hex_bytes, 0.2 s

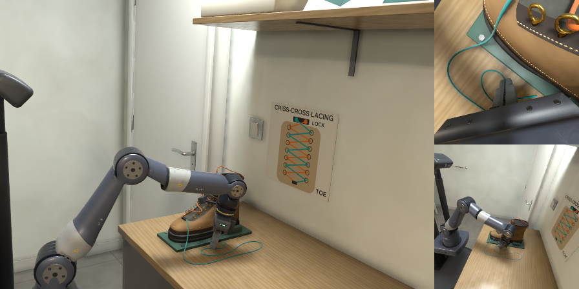R 25 627 1291, -24 97 6, 1 -6 100, 1. Base. Camera 642, 1 21 98, 100 -6 0

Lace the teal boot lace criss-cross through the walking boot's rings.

7DE7DF70D800800800FFF800800800
